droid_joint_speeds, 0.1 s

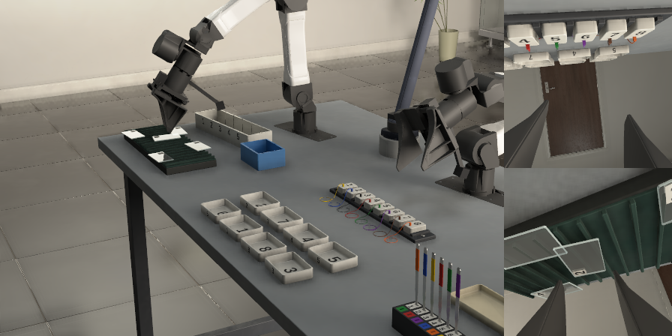R joints -17 4 119 23 93 3, 418 -417 59, 52 -22 -82, 37 93 -1, 49. L joints 10 -81 165 26 100 -15, 271 303 107, 94 1 -35, 10 95 29, 75. Camera 1437 1391 660, -55 -77 -33, -81 59 -3

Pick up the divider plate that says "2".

[0.00, 0.01, 0.18, -0.22, 0.00, -0.13, 0.34, 0.00, 0.00, 0.00, 0.00, 0.00, 0.00, 0.00]
